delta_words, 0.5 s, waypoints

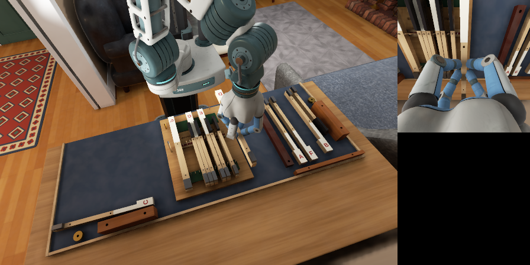R 88 472 324, 0 100 -1, 87 -1 -49, 17, tips 0 -18 156, 19 0 156, 0 18 156, -18 0 157. Base. Camera 621, -5 83 56, 100 6 0

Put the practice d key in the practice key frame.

R left 49 down 44 near 2 tipaway 0 close 15t500516491i473500484m500474484r527500483 B500500500
